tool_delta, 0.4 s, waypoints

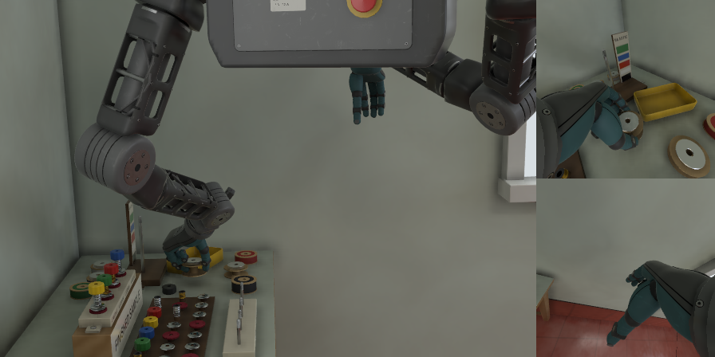R 201 224 1632, 0 100 0, 33 0 94, 96, tips 15 -12 123, 21 106 124, 4 106 125, -13 107 122. L -187 546 1604, 16 90 40, 93 0 -36, 36, tips 16 -15 124, 24 -73 126, 6 -59 125, -10 -43 57. Base. Camera 591, -1 21 98, 100 3 0

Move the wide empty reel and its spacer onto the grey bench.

R500500500 L490502519500502500498t500500500r500500500 B500500500
